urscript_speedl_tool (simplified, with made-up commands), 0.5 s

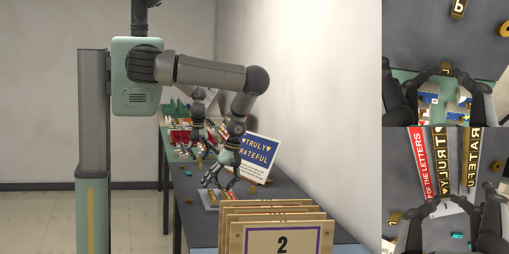R 142 560 1712, -17 98 -4, -98 -17 -10, 15, tips 0 -17 145, 23 78 145, 0 15 146, -23 82 144. L 54 575 2211, 4 100 1, -99 4 -16, 29, tips 0 24 145, 23 -103 129, 0 -23 146, -23 -100 131. Base. Camera 611, 0 19 98, 100 -2 0

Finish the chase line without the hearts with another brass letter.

right: speedl(in_tool([0.001, -0.004, 0.015, 0.08, 0.00, 0.00]), a=5)
right: rq_move(254)
right: set_thumb([0.000, 0.000, 0.000])
right: set_index([0.000, 0.000, 0.000])
right: set_middle([0.000, 0.000, 0.000])
right: set_ring([0.000, 0.000, 0.000])
left: speedl(in_tool([0.002, 0.000, 0.008, 0.00, 0.00, 0.00]), a=5)
left: rq_move(225)
left: set_thumb([0.000, -0.010, 0.000])
left: set_index([0.000, 0.000, 0.000])
left: set_middle([0.000, 0.011, 0.000])
left: set_ring([0.000, 0.000, 0.000])
set_base([0.000, 0.000, 0.000])
